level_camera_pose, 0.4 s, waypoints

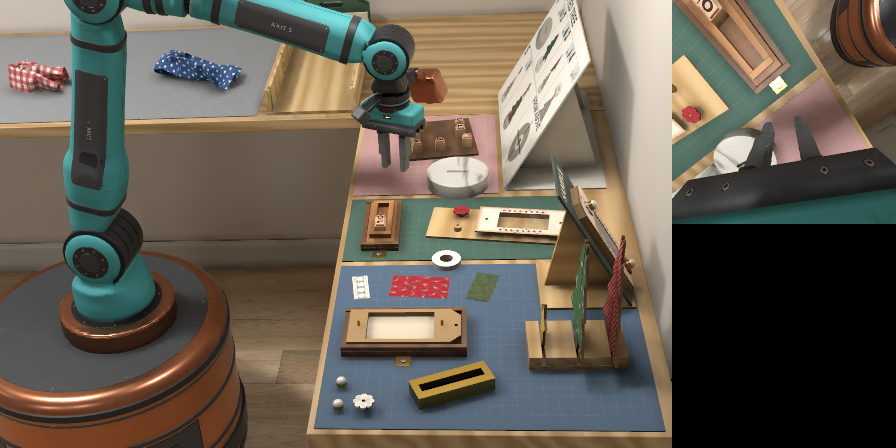R 31 992 1795, -1 100 -1, -86 0 52, 29. Camera 1862, -4 53 85, 100 8 0
R508748699499600499414500552029

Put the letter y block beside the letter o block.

R518749743500600499451501587029
